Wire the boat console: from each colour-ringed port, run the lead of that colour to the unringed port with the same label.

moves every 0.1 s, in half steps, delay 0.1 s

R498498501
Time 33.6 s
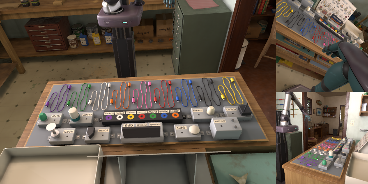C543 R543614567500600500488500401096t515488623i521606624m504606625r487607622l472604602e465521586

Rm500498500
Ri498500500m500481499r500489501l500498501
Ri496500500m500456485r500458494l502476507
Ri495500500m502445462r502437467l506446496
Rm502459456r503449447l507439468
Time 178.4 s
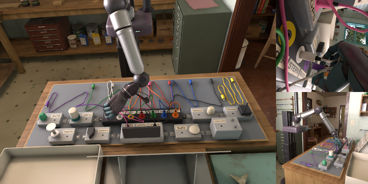C543 R447682410419557513481496402003t518533607i519556609m507545563r490543556l478542551e468579477

R498508501
R498508501
R499510503
hold
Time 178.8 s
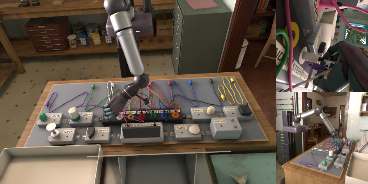C543 R447683409419557513481496402003t518533607i519556609m507545563r490543556l478542551e468581477

R502506504
R505506502
R506506504
R506506504
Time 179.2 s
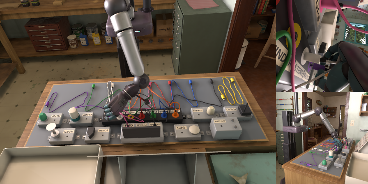C543 R447684409419557513481496402003t517533607i519556609m507545563r490543556l478542551e468581477

hold
R503504503
hold
hold
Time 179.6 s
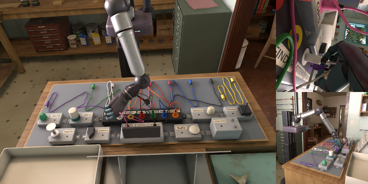C543 R448684409419557513481496402003t517533607i519557610m507545563r490543556l478542551e469582477

hold
hold
hold
hold
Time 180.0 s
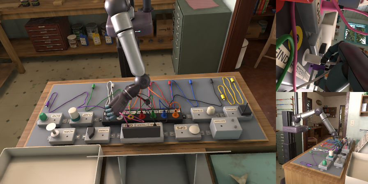C543 R448684409419557513481496402003t517533607i519557610m507545563r490543556l478542551e469582477

hold
Rt502516491i503482488
R501504506t504523485i505476481
R499506509t504524484i506475480
R499510509
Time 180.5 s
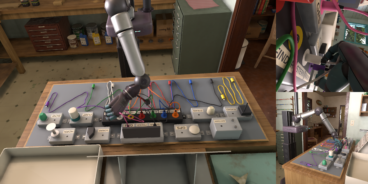C543 R448684409419557513481496402003t517533607i519557610m507545563r490543556l478542551e469582477

R499514507
R501516506
R501518506
R501522508
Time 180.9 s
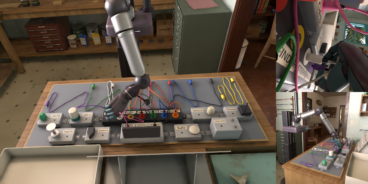C543 R448685410419557513481495402002t517533607i518557610m507545563r490543556l478542551e469582477

R501524508
R503524507
R504528509
R503524507
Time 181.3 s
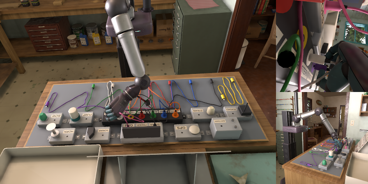C543 R448686410419557513481495402002t516534607i518557610m507545563r490543556l478542551e469583476

R504520509
hold
hold
R502512506
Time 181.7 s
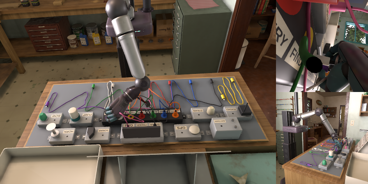C543 R448688410419557513481495402002t516534607i518557610m507545563r490543556l478542551e469585476

R500508504
R499504503
R497500503
hold
hold
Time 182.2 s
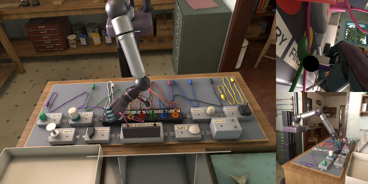C543 R448688410419557513481496402002t516534607i518557610m507545563r490543556l478542551e469585476

hold
R499498503500500500500
hold
hold
hold
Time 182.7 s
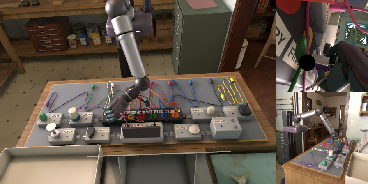C543 R448688410419557513481496402002t517534607i518557610m507545563r490543556l478542551e469584476

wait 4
Rt504524483i506474479
Rt504521486i506477482m500500501r500500501
Rt502511493i502489491m500499505r500499504l500499501
Rt501499499i500503497m500498508r500497505l500499504
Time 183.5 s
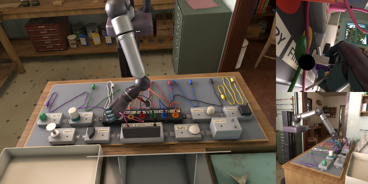C543 R448688410419557513481496402002t517534607i518557610m507544563r490542557l478542551e469584476

Rt501495501i500507498m500499508r500499505l501498507
Rt501494502i499508499m500500503
Rt500495500m500500502r500500502
Rt500499499i500502500m499501503r500500502l500500502
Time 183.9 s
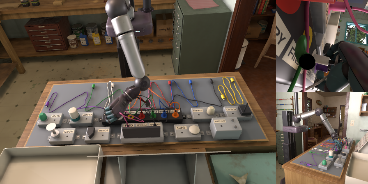C543 R448688410419557513481496402010t518529608i518564608m507543571r490541562l479540558e469584476

Rt500499499i500501500r500500502
R500490500498500496500t500498500i500502500r500500502
R502474499498500490500r500500502
R505460496497500484500l501499500
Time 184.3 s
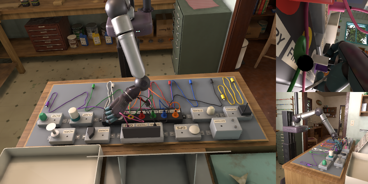C543 R448687410419558513481496402014t517527607i518567608m506544574r490541565l478540559e469584476

R507452495497500482500
R507448491496500480500
R509446490496500480500
R505456491497500482500
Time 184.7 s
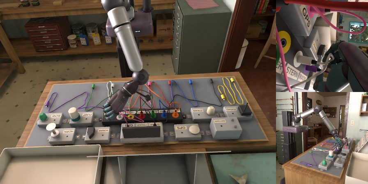C543 R450681408426566512481496402015t517526607i517568608m506544574r490541566l479539559e466577478

R503470497
hold
hold
hold
